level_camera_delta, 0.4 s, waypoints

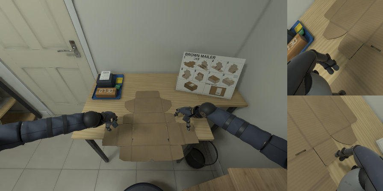R 238 660 381, 2 99 -13, -43 13 90, 96, tips 15 -12 123, 24 106 124, 7 106 125, -10 40 66, -22 39 60. L -189 657 350, -1 100 -9, -25 -9 -96, 44, tips 15 -20 124, 23 -79 126, 6 -79 125, -10 -40 65, -21 -39 59. Base. Head 0 48. Camera 717, 0 74 67, 100 0 0

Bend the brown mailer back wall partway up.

R449502522500466506499t500500500i500500500m500500500r500500501l500500500 L542497438523519487506t499506500i500500500m500499501r500500501l501500501 B500500500 E499501
